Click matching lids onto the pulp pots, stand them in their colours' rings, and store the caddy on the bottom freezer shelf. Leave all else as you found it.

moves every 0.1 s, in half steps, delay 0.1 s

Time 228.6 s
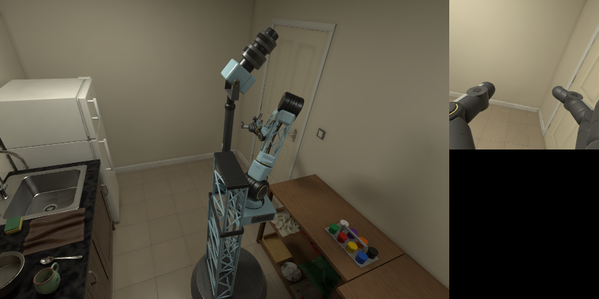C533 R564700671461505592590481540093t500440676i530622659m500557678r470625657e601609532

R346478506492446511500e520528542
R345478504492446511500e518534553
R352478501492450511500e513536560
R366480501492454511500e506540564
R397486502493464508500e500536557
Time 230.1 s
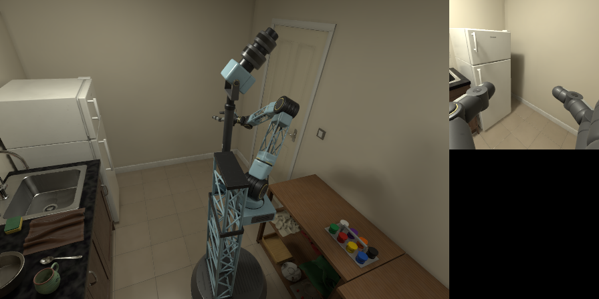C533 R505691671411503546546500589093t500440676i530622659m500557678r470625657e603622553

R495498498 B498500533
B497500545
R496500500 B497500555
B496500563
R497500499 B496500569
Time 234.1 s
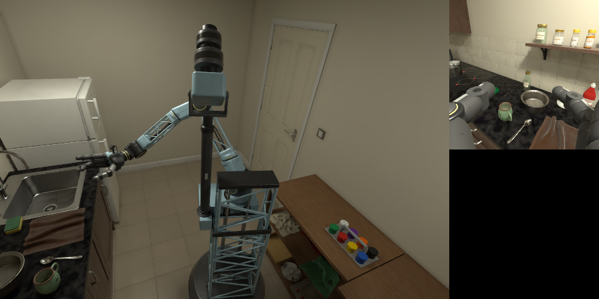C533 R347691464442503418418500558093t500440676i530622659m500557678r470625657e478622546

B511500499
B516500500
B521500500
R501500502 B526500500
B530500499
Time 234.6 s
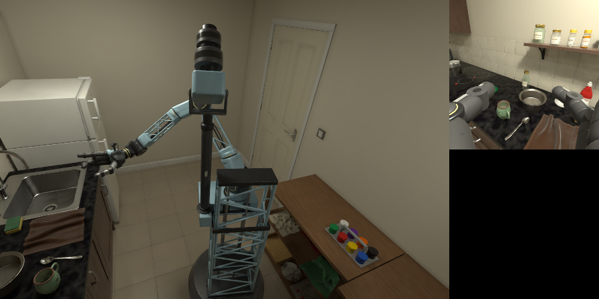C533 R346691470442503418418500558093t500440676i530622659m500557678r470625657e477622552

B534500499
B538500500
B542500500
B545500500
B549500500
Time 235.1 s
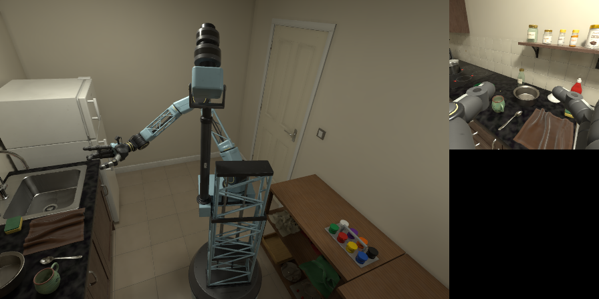C533 R344691489442503418418500558093t500440676i530622659m500557678r470625657e475622571

B553500500
B556500500
B559500500
B562500500
B565500500
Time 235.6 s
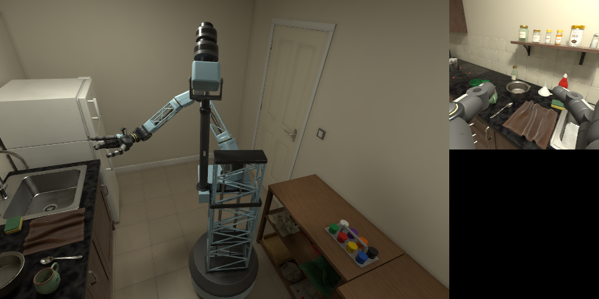C533 R341691517442503418418500558093t500440676i530622659m500557678r470625657e472622599

B567500500
B570500500
B572500500
B573500500
B574500500
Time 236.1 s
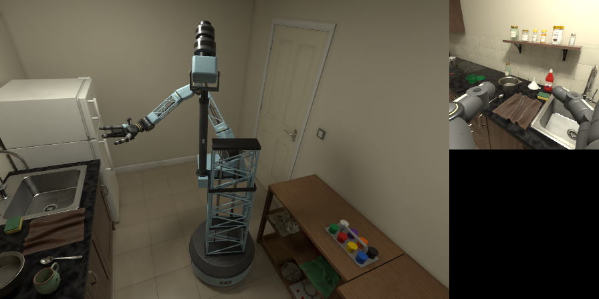C533 R337691553442503418418500558093t500440676i530622659m500557678r470625657e468622635

B576500500
B577500500
B578500500
B578500500
B578500500
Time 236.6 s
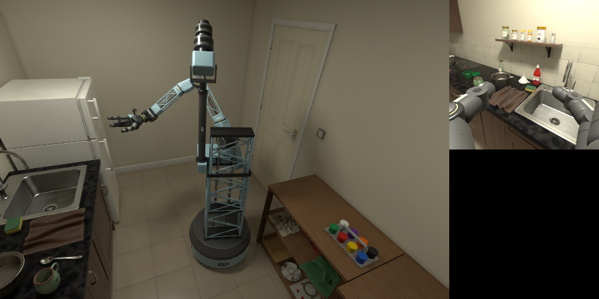C533 R332691589442503418418500558093t500440676i530622659m500557678r470625657e463622674

B578500500
B577500500
B577500501
B576500500
B575500500
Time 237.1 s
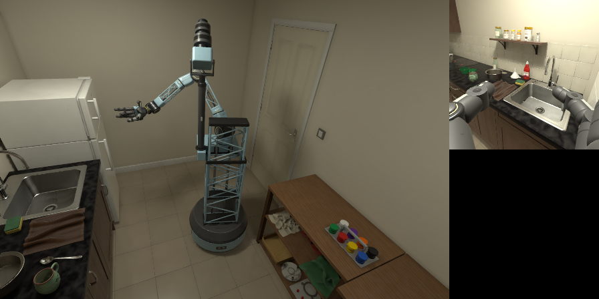C533 R327691633442503418418500558093t500440676i530622659m500557678r470625657e458622715

B573500500
B571500501
B569500500
B567500500
B565500500
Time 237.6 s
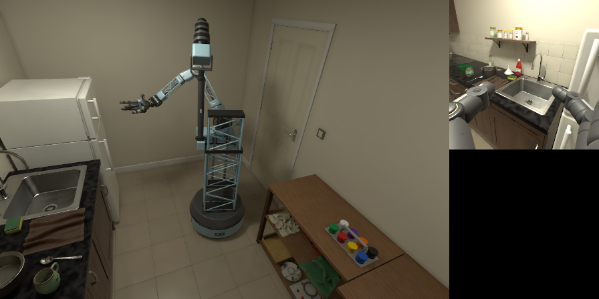C533 R322691671442503418418500558093t500440676i530622659m500557678r470625657e453622753

B562500500
B559500500
B556500500
B553500500
B549500500
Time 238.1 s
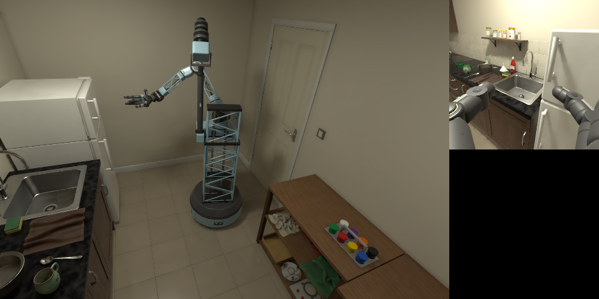C533 R319691703442503418418500558093t500440676i530622659m500557678r470625657e450622785

B546500500
B542500500
B538500500
B533500500
B529500500
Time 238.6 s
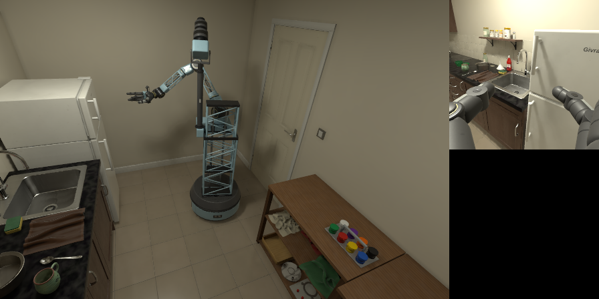C533 R316691725442503418418500558093t500440676i530622659m500557678r470625657e447622809

B525500500
B521500500
B516500500
B512500500
B507500500
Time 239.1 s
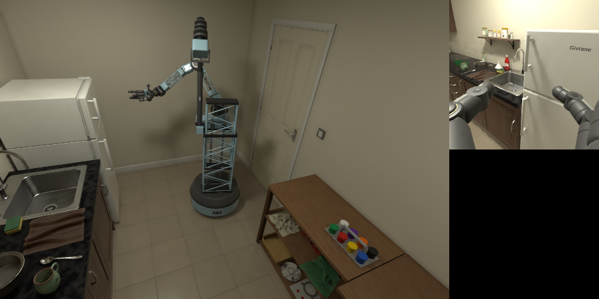C533 R314691739442503418418500558093t500440676i530622659m500557678r470625657e445622821

hold
hold
R499500494i500502498m500499500
R486500476502506499500t500503500m500496500
R472500449503512496500t500504500m500495500
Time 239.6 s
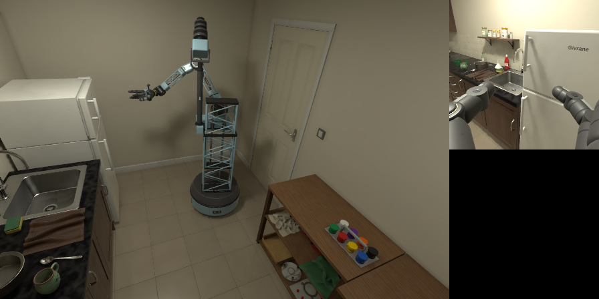C533 R314691740442503418418500558093t500440676i530622659m500557678r470625657e445622823

R455500415504520494500t500504500m500495500
R442500397504526494500t500503500m500495500
R443500394505526496500t500503500m500495500
R450500404506524495500t500504500m500495500e465498435
R455498413504522494500t500504500m500495500e465504444
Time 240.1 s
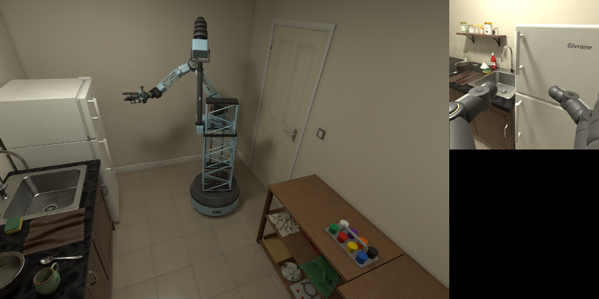C533 R302691720430508429429501570082t500445676i530621660m500550678r470625657e437622811

R456498417504522494500t500504500m500495500e463508445
R454502416505522496500t500505500m500495500e464508433
R456502417505520496500t500505500m500495500e466504419
R457500418505520496500t500505500m500495500e471502410
R458498420505520496500t500505500m500495500e474502406
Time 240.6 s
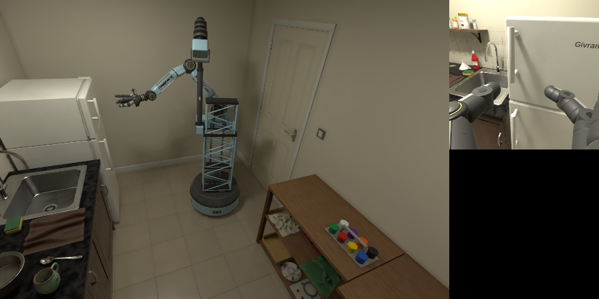C533 R289692699419513443443501582069t500450676i530621660m500543678r470625657e427624796

R457500418504522494500t500505500m500495500e474506404
R456500421504522494500t500505500m500495500e474512404
R456502426505520496500t500505500m500495500e474520404
R453504429505520496500t500505500m500495500e474526408
R450506435503516496500t500505500m500495500e471532419
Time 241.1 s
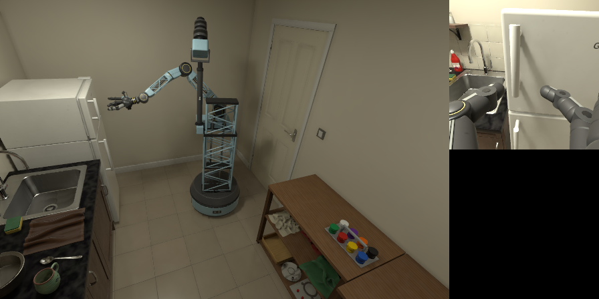C533 R277692679411519458457501590056t500457676i530621660m500536678r470625657e420628773

R446508446t500505500m500495500
R439510460t500506500m500495500
R435514469t500506500m500495500
R439514474t500506500m500495500
R450512477t500506500m500495500
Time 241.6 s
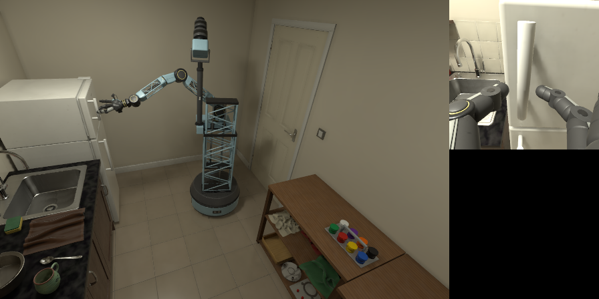C533 R263694667409521464464500593043t500463676i530621660m500529678r470625657e410639757

R468506489t500506500m500495500
Rt500506500m500495500
Rt500506500m500495500
Rt500506500m500495500
Rt500506500m500495500
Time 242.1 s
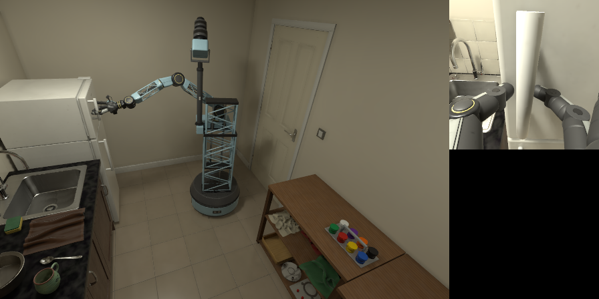C533 R254696663409521465464500593025t500472676i530621660m500521678r470625657e406645752

Rt500506500m500495500
Rt500506500m500495500
Rt500506500m500495500
Rt500506500m500495500
Rt500506500m500495500
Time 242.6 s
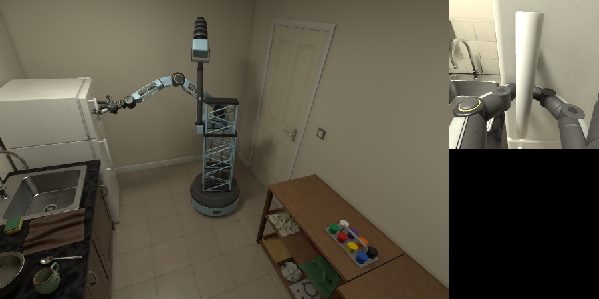C533 R254696663409521465464500593010t500481676i530621660m500514678r470625657e406645752

Rt500506500m500495500
Rt500506500m500495500
Rt500505500m500497500
Rt500508497i500502498m500489495r500498502
Ri500494505r500493506
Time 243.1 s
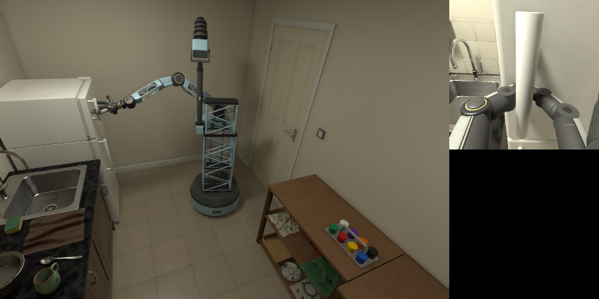C533 R254696663409521465464500593000t500488677i530621660m500509679r470625657e406645752

Rt500504498i500493506m500494497r500493506
Ri500496503m500494498r500492506
Rt500503498m500495498r500494505
R501498502i500501499r500495504
Rt500503498i500499501r500496503
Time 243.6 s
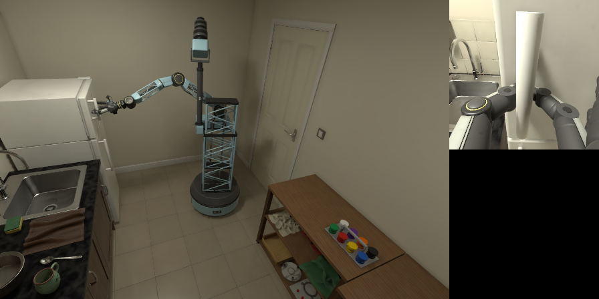C533 R254696663409521465464500593000t500489676i530615665m500508678r470616664e406645752

R501498502t500503499i500498501m500495498r500501499
R501498502t500503499i500499501r500501499
Ri500501499r500500499
Ri500499500r500498501
R505498502i500501499m500496498r500497502
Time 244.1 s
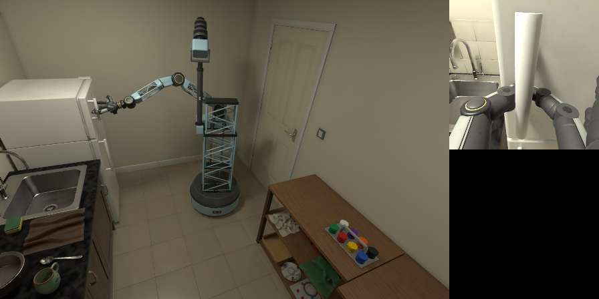C533 R254696663409521465464500593000t500488676i530615665m500508678r470614666e406645752

R512498507t500503498
R520496510
R524498513
R528496518t500514494i500505496m500482491r500501500
R541496525t500529485i500503497m500463476r500499501
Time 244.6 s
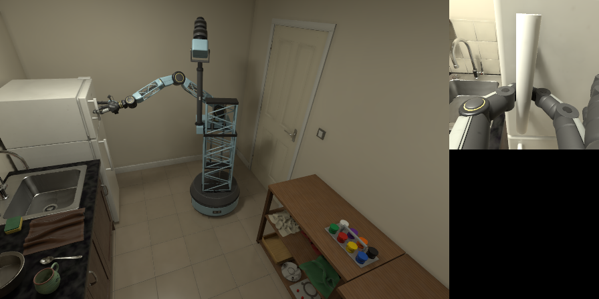C533 R257696664409521465464500593000t500485677i530613667m500507678r470611668e408642754

R557496537500498500500t500540475i500501499m500450459r500496502
R576496553500496500500i500498501m500451460r500497502
R588494569500496500500t500536477i500499501m500454463r500495503e540450565
R595490575500494500500i500499500m500454463r500493504e558438548
R596496585500492500500i500501499m500453463r500494504e572430539
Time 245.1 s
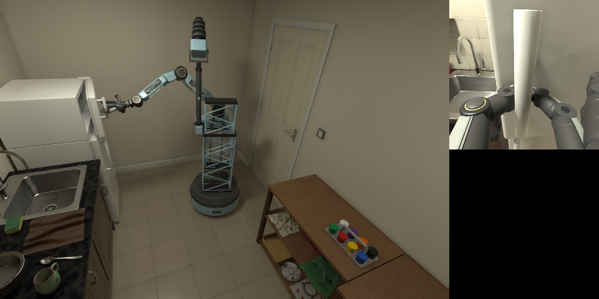C533 R270696674409521463463500593000t500488675i530607671m500504676r470608670e415632767

R588506593502490499500r500495503e579430536
R580512599501490497500i500503498r500496502e582434534
R583502605499490498500r500499500e583440531
R582498612500488500500r500499500e583446527
R569502613502488499500r500498501e576454520
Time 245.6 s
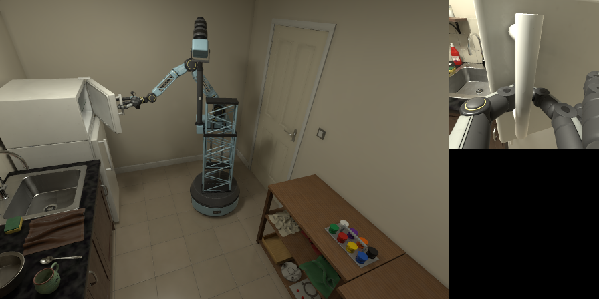C533 R294696698412520457456500590000t500488675i530604673m500504676r470600674e436614776

R563504614501488497500r500496502e570462511
R558500619499486498500e559470517
R553500626499486498500t500535478i500503498m500454463r500497501e548480535
R544502632500486500500t500530482i500499501m500460470r500493503e535488550
R537502635500484500500t500525486i500496502m500467477r500491504e526494554
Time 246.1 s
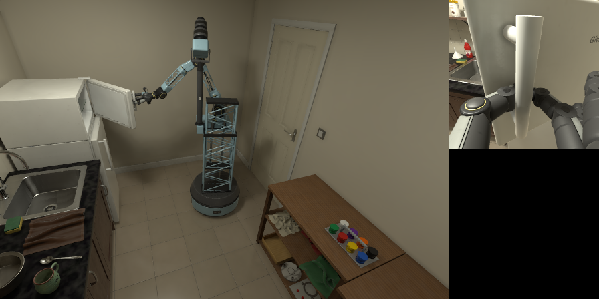C533 R309696724417520448447500585000t500488675i530604673m500504676r470597676e453605781

R530502634500484500500t500519490i500495503m500474484r500491504
R521502634499484498500t500513493i500495503m500482490r500491503
R514500637500482500500t500507496i500494503m500491495r500493502
R508500640500482500500t500501498i500498501m500500499r500495501
R499502640500482500500t500500499i500508495m500503501r500506497
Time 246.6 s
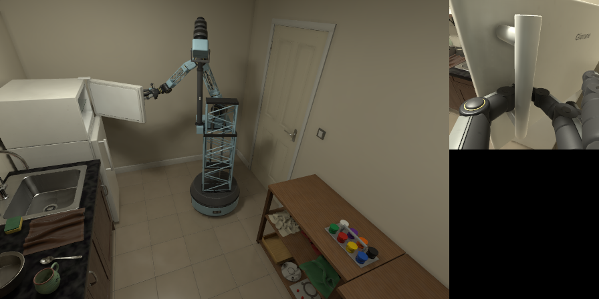C533 R318696762425520437435500576000t500487675i530598676m500505676r470584681e456606795

R494502638500482500500t500500499i500511493r500516493e465536563
R485500637500480500500t500502498i500511493m500499499r500521491
R478500636499480498500t500517491i500507495m500477486r500518492
R469500636500482500500t500529482i500501499m500461470r500509496
R464500630500482500500t500532479i500496502m500458465r500498501
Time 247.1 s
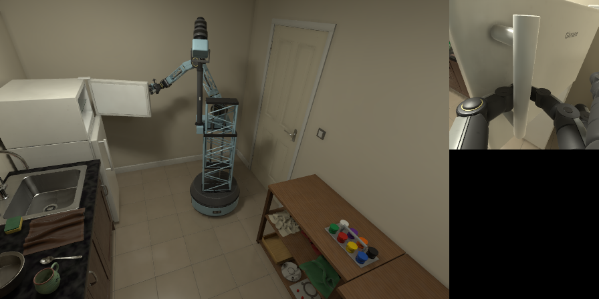C533 R315696797437521425424500565000t500486674i530608670m500505675r470602673e447616812

R460500621500482500500t500526484i500492505m500465474r500491504
R458502608498484501500t500488502i500517487m500512504r500520486
R464502588498488501500i500515490m500510503r500519488
R474500561498492501500t500489501i500509493m500510503r500512492
R487498528t500501498i500498501m500496497
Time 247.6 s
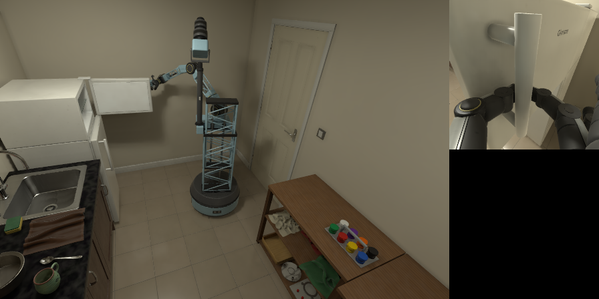C533 R305696827449522417415500552003t500483673i530617663m500509676r470617664e433636830

R497498508499498503500t500520491i500496503m500471484r500497502
Rt500533483i500493505m500455468r500492505
R500498500t500530483i500492505m500462471r500492505
Rt500527485i500492505m500464473r500492505
Rt500526486i500494504m500464474r500494504
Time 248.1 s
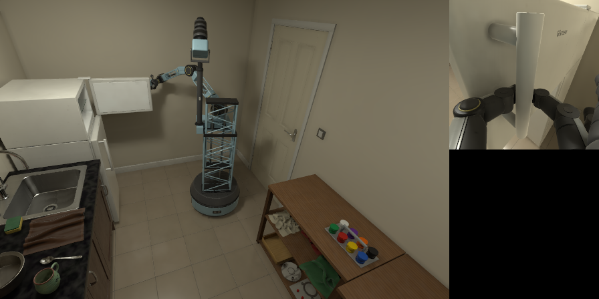C533 R303696830451521415413500550000t500487671i530612667m500502671r470612666e430640833

Rt500514493i500501500m500478486r500501500
R502498499t500490502i500512492m500510502r500511493
Rt500473505i500516489m500534506r500518487
Rt500472505i500514489m500535506
Rt500479503i500508493
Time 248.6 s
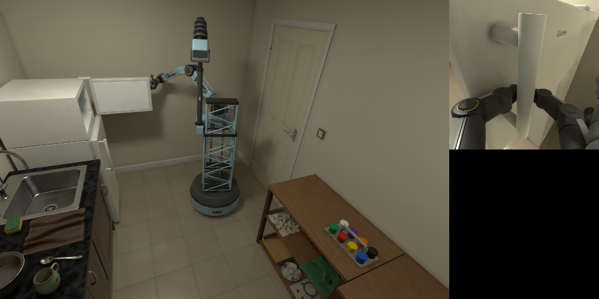C533 R303696830451521415413500550008t500480672i530616664m500512674r470616664e430640833

Rt500488501r500503497
Rt500493501
Rm500501500
Rt500496501
R504498503
R515494522
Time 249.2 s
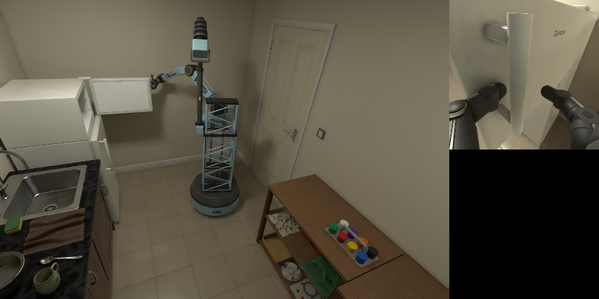C533 R303696830451521415414500550055t500460676i530624657m500538678r470624657e430640833

R528488546
R544484565t500501500
R556482571500502500500t500502500
R581486559500508500500
R604492542500514500500
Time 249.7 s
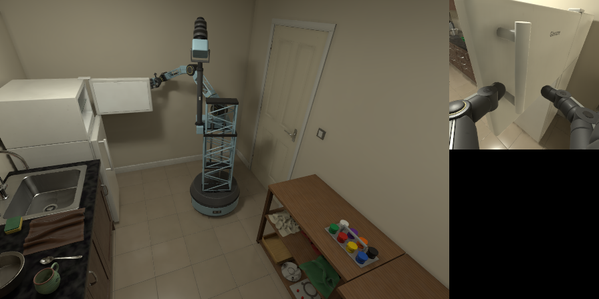C533 R312693842450521416414500551056t500458676i530624657m500538678r470625657e435639837

R619494513500518500500
R618498493500518500500
R603500451499514498500
R584500405500510500500
R567500365500506500500
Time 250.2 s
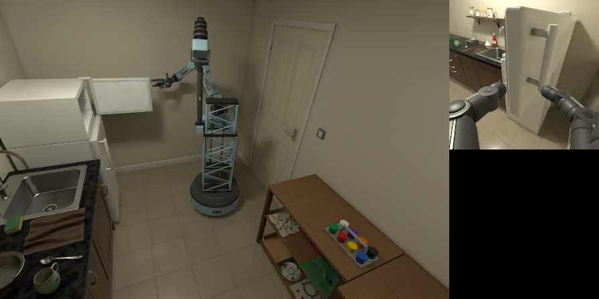C533 R340692844437520425423500564055t500459676i530624657m500538678r470625657e456619829

R558500351500504500500
R554502351498504501500
R551502350498506501500
R537502348498506501500
R518502346498508501500
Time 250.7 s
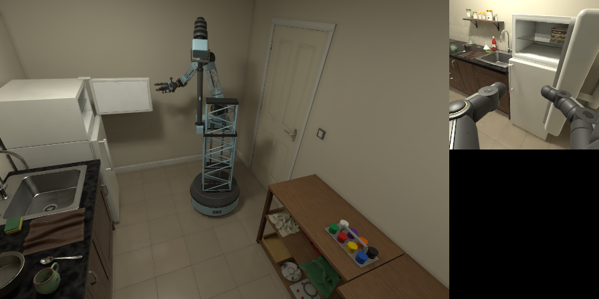C533 R355692807432517429428500570055t500459676i530624657m500538678r470625657e472603805

R492508347498510501500
R470510348500512500500
R456512350500514500500
R449512354498514501500
R449512358498516501500
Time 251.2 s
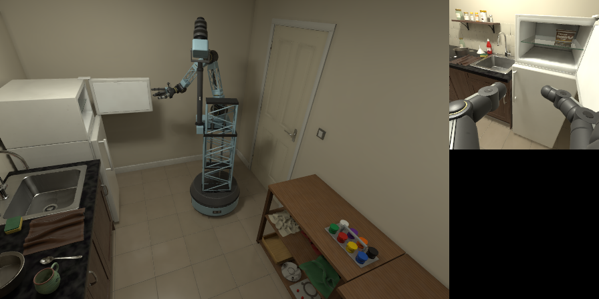C533 R352694767424516437436500577055t500459676i530624657m500538678r470625657e479597788

R450512366499516503500
R459508389499512503500
R470506421498508501500
R482502458
R492498484
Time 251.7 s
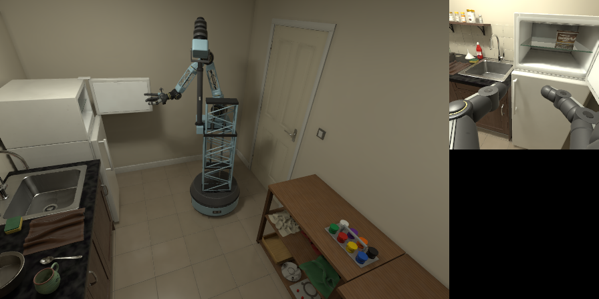C533 R341697736418514445444500583055t500459676i530624657m500538678r470625657e471598783

hold
hold
R500500500500502500500
R500500500
hold
